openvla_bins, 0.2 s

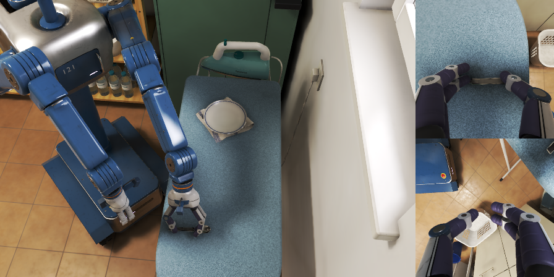R -262 225 1217, 0 57 82, 63 64 -44, 20, tips 0 -19 145, 12 18 146, -12 18 147. L -67 277 1221, 3 91 41, -99 -3 14, 50, tips 0 34 145, 12 -33 147, -12 -33 146. Camera 2063, 0 -57 -82

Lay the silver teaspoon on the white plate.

128 128 128 128 128 128 42 128 128 128 128 128 128 128 128 128 128 125 130 131 127 129 103 128 128 128 128 128 128 128 128 128
